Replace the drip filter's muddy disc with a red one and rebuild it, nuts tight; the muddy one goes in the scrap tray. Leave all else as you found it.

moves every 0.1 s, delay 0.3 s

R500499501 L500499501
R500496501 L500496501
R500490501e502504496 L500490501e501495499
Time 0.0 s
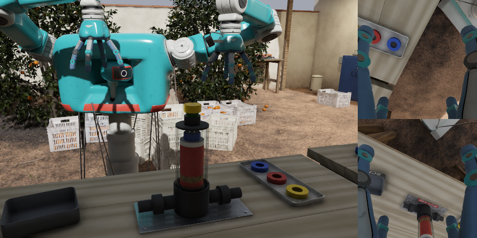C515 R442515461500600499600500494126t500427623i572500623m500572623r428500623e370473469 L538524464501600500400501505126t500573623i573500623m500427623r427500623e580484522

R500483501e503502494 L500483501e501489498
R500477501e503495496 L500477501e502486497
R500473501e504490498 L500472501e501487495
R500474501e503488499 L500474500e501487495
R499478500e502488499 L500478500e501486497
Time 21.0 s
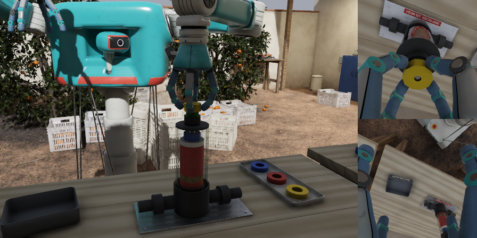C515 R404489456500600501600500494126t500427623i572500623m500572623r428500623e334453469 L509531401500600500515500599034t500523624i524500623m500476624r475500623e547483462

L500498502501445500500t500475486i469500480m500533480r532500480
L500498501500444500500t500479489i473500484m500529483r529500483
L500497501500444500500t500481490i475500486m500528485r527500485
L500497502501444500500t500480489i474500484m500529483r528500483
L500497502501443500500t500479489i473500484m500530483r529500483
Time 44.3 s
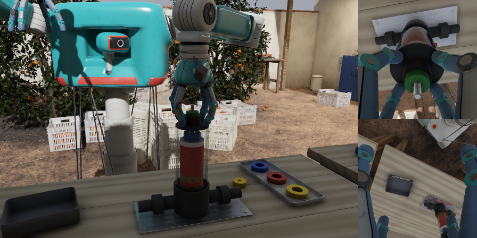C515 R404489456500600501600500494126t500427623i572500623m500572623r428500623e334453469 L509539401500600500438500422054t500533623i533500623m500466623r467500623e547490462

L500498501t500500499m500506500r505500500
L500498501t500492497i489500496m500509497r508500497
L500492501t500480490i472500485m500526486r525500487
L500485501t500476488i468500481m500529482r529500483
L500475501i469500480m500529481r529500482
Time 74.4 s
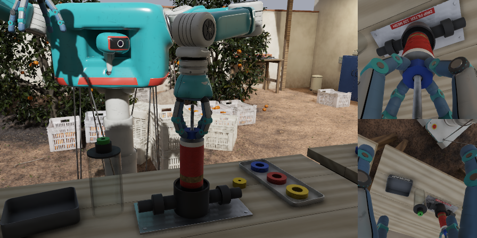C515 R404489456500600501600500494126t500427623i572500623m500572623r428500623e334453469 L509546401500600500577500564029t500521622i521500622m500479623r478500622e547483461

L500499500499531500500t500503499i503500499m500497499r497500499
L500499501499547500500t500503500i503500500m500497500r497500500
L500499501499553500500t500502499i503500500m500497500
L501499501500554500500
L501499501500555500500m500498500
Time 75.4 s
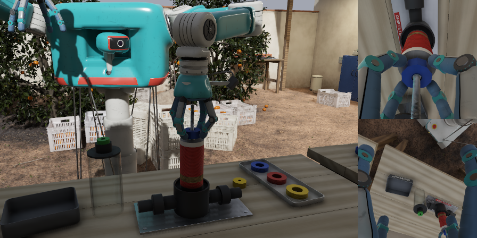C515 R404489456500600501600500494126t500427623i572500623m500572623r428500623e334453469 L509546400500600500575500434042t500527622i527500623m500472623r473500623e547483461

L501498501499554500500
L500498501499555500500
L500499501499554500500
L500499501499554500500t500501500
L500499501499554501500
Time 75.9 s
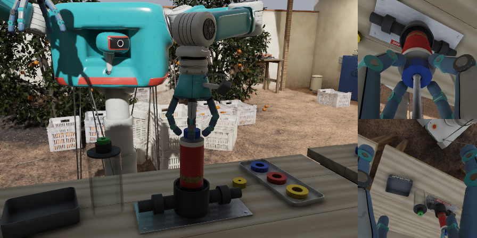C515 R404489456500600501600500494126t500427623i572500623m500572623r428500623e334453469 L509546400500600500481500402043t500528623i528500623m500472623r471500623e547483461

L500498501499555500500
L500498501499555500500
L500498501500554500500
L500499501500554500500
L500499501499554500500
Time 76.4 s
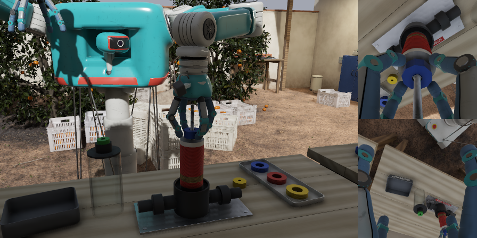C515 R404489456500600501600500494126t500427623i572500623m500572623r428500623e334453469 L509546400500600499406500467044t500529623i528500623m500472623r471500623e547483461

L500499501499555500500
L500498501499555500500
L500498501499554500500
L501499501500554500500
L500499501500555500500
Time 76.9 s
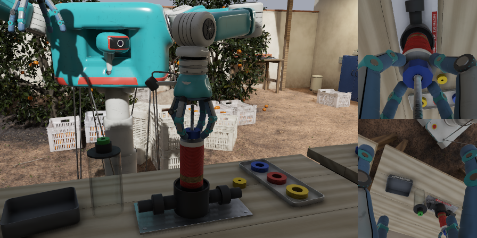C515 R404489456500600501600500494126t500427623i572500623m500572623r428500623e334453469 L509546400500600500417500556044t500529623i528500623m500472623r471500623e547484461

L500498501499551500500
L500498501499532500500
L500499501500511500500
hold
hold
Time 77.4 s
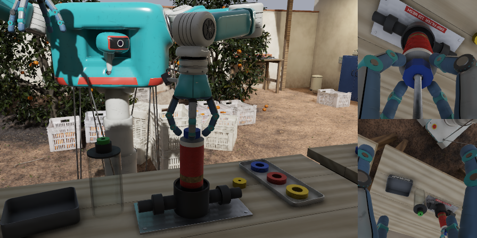C515 R404489456500600501600500494126t500427623i572500623m500572623r428500623e334453469 L509546400500600500510500600044t500529623i528500623m500472623r471500623e547484461

L501498501500498500500t500496500i497500500m500504500r503500500
L501498501500495500500t500495500i496500500r504500500
L501498501500492500500t500495500m500504500
L500498501500487500500t500495500i496500500m500505500r504500500
L500498501500469500500t500495500i496500500r504500500e501496501
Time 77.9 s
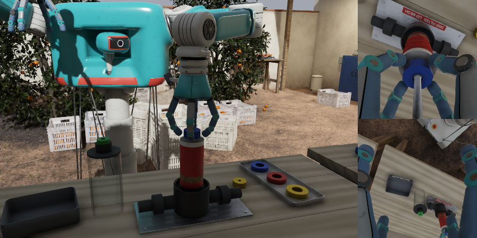C515 R404489456500600501600500494126t500427623i572500623m500572623r428500623e334453469 L509546400500600500512500599041t500527623i527500623m500473623r472500623e547484461

L500498501500451500500t500499500i496500500m500505500r504500500
L500498501501444500500i501500500m500500499r504500500
L500498501501443500500t500486493i482500492m500519491r517500492
L500499501501442500500t500474485i467500479m500534478r531500480
L500498500500441500500t500472483i464500475m500537475r534500476
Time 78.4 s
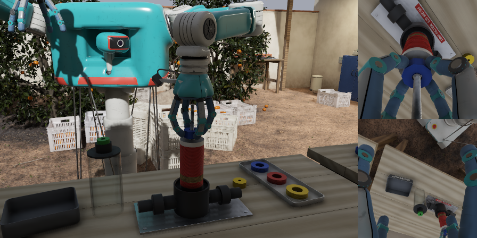C515 R404489456500600501600500494126t500427623i572500623m500572623r428500623e334453469 L509546400500600500465500594034t500523624i524500623m500476624r477500623e547483461

L500498500500441500500t500473484i466500477m500535476r532500478
L500497501500442500500t500473483i465500476m500536475r534500476
L500497501501442500500t500470480i462500471m500539470r537500471
L500497500501442500500
L500497501501441500500t500469480i461500470m500540469r538500470
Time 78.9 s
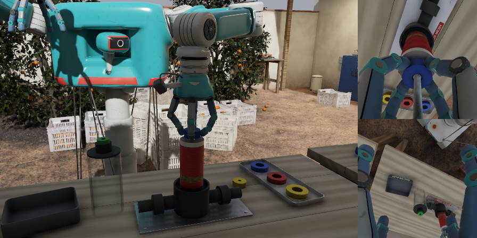C515 R404489456500600501600500494126t500427623i572500623m500572623r428500623e334453469 L509546401500600500400500500030t500521623i521500622m500478622r479500622e547483461

L501497501500442500500
L501497501501442500500t500469479m500540468
L501497501501441500500
L501497501501442499500
L501497501501442500500
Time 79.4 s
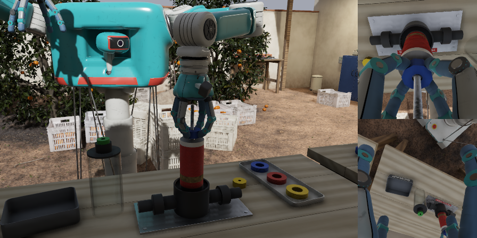C515 R404489456500600501600500494126t500427623i572500623m500572623r428500623e334453469 L509546400500600500445499416030t500521622i521500622m500478622r479500622e547483462

L501497501501442500500
L501496501501441500500e499494499
L500495501501442500500e499495499
L500495501501442500500
L500494501501442500500
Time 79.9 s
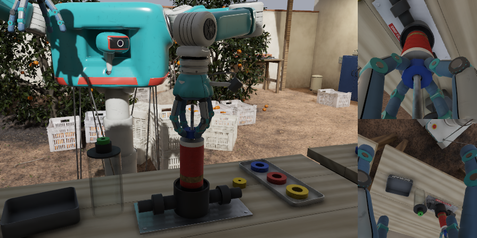C515 R404489456500600501600500494126t500427623i572500623m500572623r428500623e334453469 L509546400500600500560500420029t500521622i521500622m500478622r479500622e547483462

L500493501501442500500
L500496502501442500500
L500499501501446500500
L500500501500466500500
L500499501500488500500
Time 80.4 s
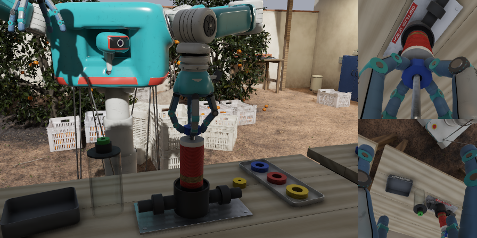C515 R404489456500600501600500494126t500427623i572500623m500572623r428500623e334453469 L509544400500600500600500507029t500521622i521500622m500478622r479500622e547482461

hold
hold
L500488501500507500500
L500476501500514500500
L500466502499520500500
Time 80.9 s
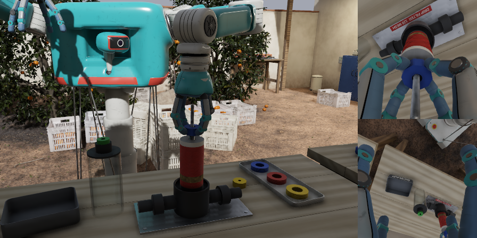C515 R404489456500600501600500494126t500427623i572500623m500572623r428500623e334453469 L509544400500600500583500556029t500521622i521500622m500478622r479500622e547482461

L501461502499523500500
L505462506500521500500
L509469513500518500500
L517491527500511500500
L522515538500505500500
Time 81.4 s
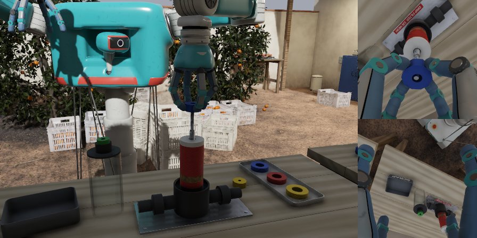C515 R404489456500600501600500494126t500427623i572500623m500572623r428500623e334453469 L509529401500600500596500527029t500521622i521500622m500478622r479500622e548476462

L518535538500503500500
L508546532500502500500
L500552526501502500500
L496554522501502500500
L494556519500502500500e501521501
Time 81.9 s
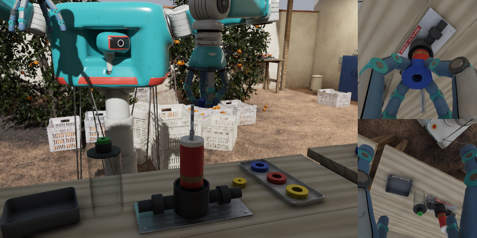C515 R404489457500600501600500494126t500427623i572500623m500572623r428500623e334453469 L518535417500600499599500511029t500521622i521500622m500478622r479500622e561474473

L494555518500502500500
L495555518500502500500
L498555517500502501500
L501549514
L502541511499501500500
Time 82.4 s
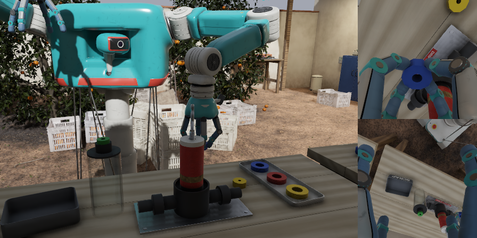C515 R404489456500600501600500494126t500427623i572500623m500572623r428500623e334454469 L515566428500600500600500507029t500521622i521500622m500478622r479500622e564486475

L501530507
L500519502
L500511500500500500500
L501508501
hold
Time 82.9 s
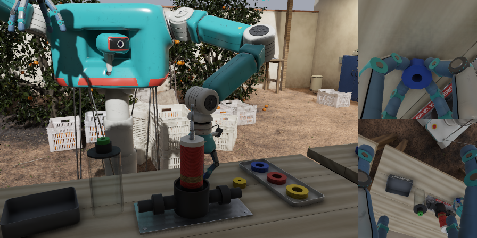C515 R404489456500600501600500494126t500427623i572500623m500572623r428500623e334453469 L516590433500600500600500505029t500521622i521500622m500478622r479500622e562500476

L500500501
Li460500468m500541467r539500469
hold
Lt500476486i467500478m500534477r532500478
L500499501t500491497i487500495m500513495r513500495
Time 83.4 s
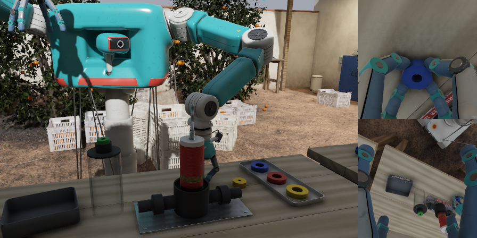C515 R404489456500600500600500494126t500427623i572500623m500572623r428500623e334453469 L516593433500600500600500505029t500521622i521500622m500478622r480500622e561502476

Lt500501500i501500500m500499500r499500500
L500498500t500502500i502500500m500498500r498500500
L500496501t500503500i503500500m500497500r497500500
L500486501t500503500i503500500m500497500r497500500
L501474500500499501500t500513500i513500500m500487500r487500500
L501467499500494505500t500520500i520500500m500480500r479500500
L500466498499486511500t500526500i526500500m500474500r473500500e515480513
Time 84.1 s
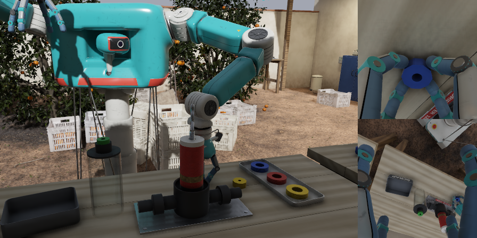C515 R404489456500600501600500494126t500427623i572500623m500572623r428500623e334454469 L516592433500600500600500505036t500525623i525500622m500475623r476500622e561502476

L501472495498475520500t500521500i522500500m500478500r477500500e520484522
L502481493497465529500r485500500e523493531
L502486492495462532500
L501487492494463531500i503500500
L500488494494464531500
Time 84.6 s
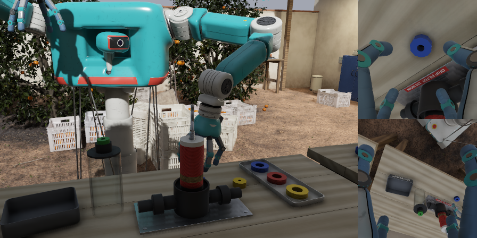C515 R404489456500600501600500494126t500427623i572500623m500572623r428500623e334453469 L515576431477597494591523533090t500552623i551500623m500449623r449500623e568493482

L501489494494465530500
L500489494494466529500e508504521
L499489494494466527500e505503513
L498488493494466524500e502506508
L498488492495465521500e500516508
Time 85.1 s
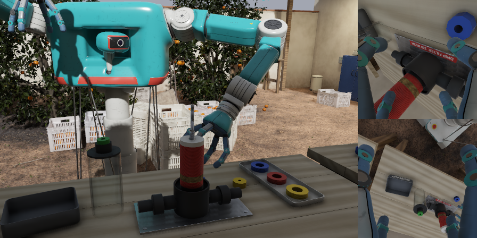C515 R404489456500600501600500494126t500427623i572500623m500572623r428500623e334453469 L515570426443569455524566571097t500555623i555500623m500445623r445500623e578494500

L496487490495466518500e497521503
L497489489496468513500e493522495
L496491488496476509500
L496495489496484507500
L499497494497492504500
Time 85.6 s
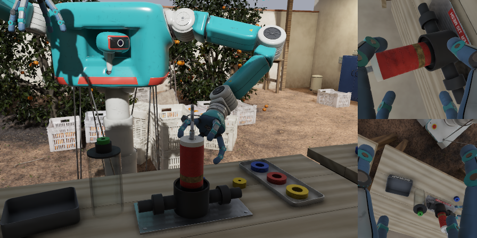C515 R404489456500600501600500494126t500427623i572500623m500572623r428500623e334453469 L514564422460543419458570558098t500555623i555500623m500445623r445500623e579499505

L500498498
L500498500
hold
hold
hold
L497500492
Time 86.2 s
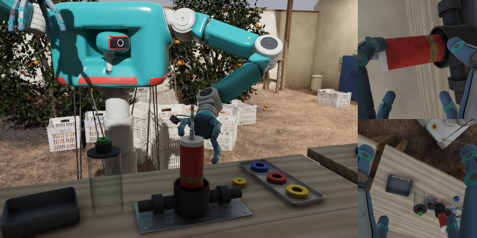C515 R404489456500600501600500494126t500427623i572500623m500572623r428500623e334453469 L513562417478534409437566540098t500555623i555500623m500445623r445500623e576507502

L495501484
L494502479
L493502478
L493502478e489506483
L494502479e490505485
L494501481e490505487
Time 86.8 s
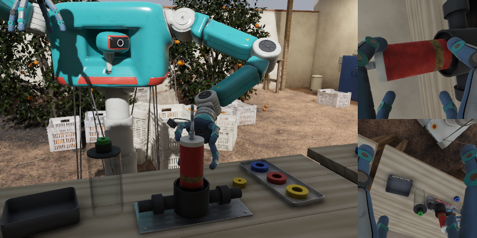C515 R404489456500600501600500494126t500427623i572500623m500572623r428500623e334453469 L511563409478534409437566540098t500555623i555500623m500445623r445500623e573510499

L495501485e492504490
L497500493e495503494
Le499501498
hold
hold
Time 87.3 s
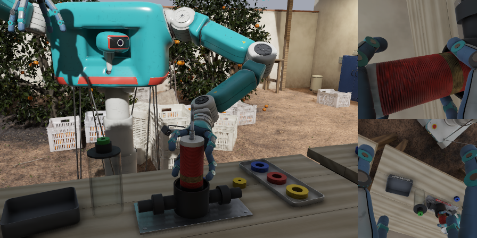C515 R404489456500600500600500494126t500427623i572500623m500572623r428500623e334453469 L508564399478534409437566540098t500555623i555500623m500445623r445500623e567513491

Lt500489500r509500500
Lr514500500
hold
hold
Lt500497500r509500500
Lt500494499r512500500
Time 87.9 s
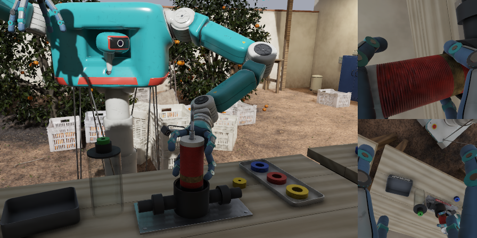C515 R404489456500600501600500494126t500427623i572500623m500572623r428500623e334453469 L508564399478534409437567540093t500551623i555500623m500445623r448500623e567513491

Lt500492498r516500499
L500498500t500491498r517500499
Lt500491498r519500497
Lt500490499r519500496
hold
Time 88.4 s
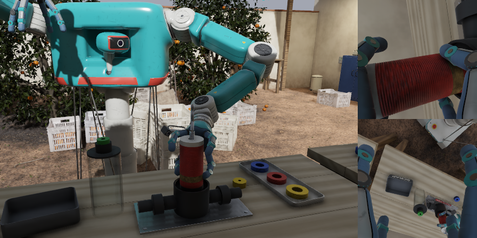C515 R404489456500600501600500494126t500427623i572500623m500572623r428500623e334453469 L508564399478534409437566540087t500544623i555500623m500445623r456500624e567513491

hold
L499492501
L499485500
L499475500
L499466500e507477497
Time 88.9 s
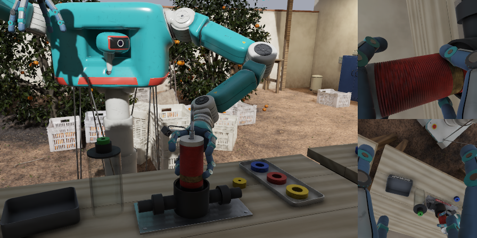C515 R404489456500600501600500494126t500427623i572500623m500572623r428500623e334453469 L508564399478535409437566540087t500544622i555500623m500445623r458500624e567513491

L499461500e508471496
L499460500e507472497
L499465500e506477499
L500471501e504482500
L500484501e502491500
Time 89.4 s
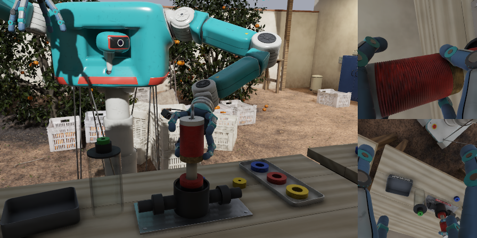C515 R404489456500600500600500494126t500427623i572500623m500572623r428500623e334453469 L508551399478534409437567540087t500545622i555500623m500445623r458500624e571503490

L501493501e501496500
hold
hold
L500489501500500501500
L501478501501500502500
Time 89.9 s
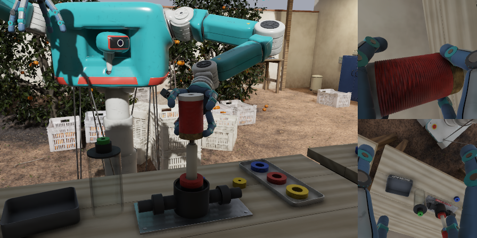C515 R404489456500600501600500494126t500427623i572500623m500572623r428500623e334453469 L508540399478534409437566540087t500545623i555500623m500445623r459500623e572495489

L501468501501500502500
L501463501
L501465501
L499469502501501500500e502478502
L497479507e501484502
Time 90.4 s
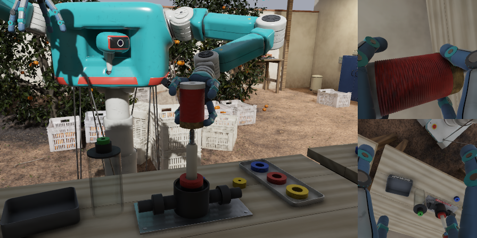C515 R404489456500600501600500494126t500427623i572500623m500572623r428500623e334453469 L508531399477535409435564540087t500545623i555500623m500445623r459500623e574489490

L493488513500501500500e502491503
L490496519500502500500e502497504
L487502523500503500500e502501503
L485511525499503500500
L484519525499503500500
